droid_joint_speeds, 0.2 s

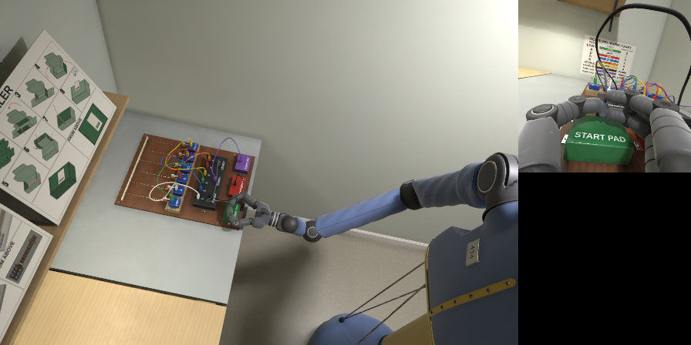R joints -1 29 -32 84 38 7 114, 805 -364 72, 100 -6 7, -7 -99 13, 4, tips 0 -15 158, 15 11 160, -15 13 160. Torso joints 936. Base. Camera 726 438 1557, -1 -56 -83, -98 -16 12

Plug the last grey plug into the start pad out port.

[0.00, -0.01, 0.00, -0.03, 0.01, 0.03, 0.00, 1.00, 0.000, 0.007, -0.001, 0.000, 0.000, 0.000, 0.000, -0.007, -0.004, 0.000, 0.000, 0.000, 0.00]
